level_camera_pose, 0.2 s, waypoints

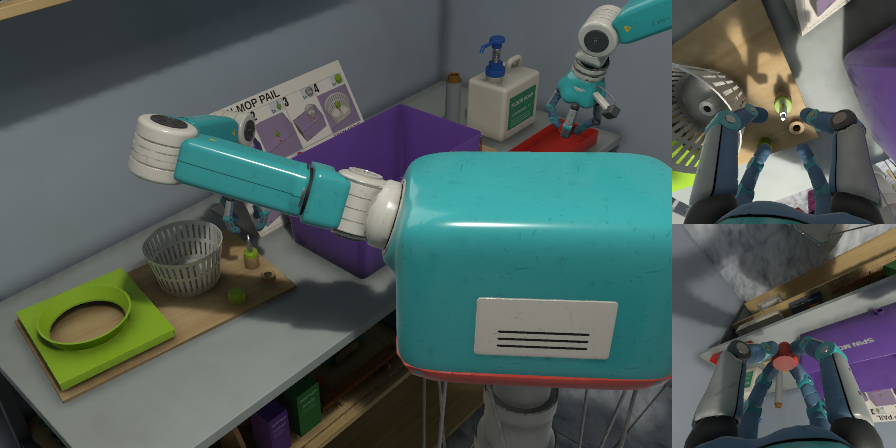R 408 652 1278, -9 96 27, -89 -20 41, 21, tips 0 -17 122, 18 0 123, 0 17 122, -16 0 122. L -232 838 1281, 0 100 0, 55 0 83, 50, tips 0 32 123, 32 0 123, 0 -32 123, -31 0 123. Base. Camera 961, -3 55 83, 100 5 0
R602663570491596527411480541021t500500500i500500500m500500500r500500500 L442709570500600500555500583050t500500500i500500500m500500500r500500500 B500500500

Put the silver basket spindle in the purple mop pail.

R602663570491596527411480541006t501528481i460498465m504463469r534497474 L442712570500600500555500583050r501500500
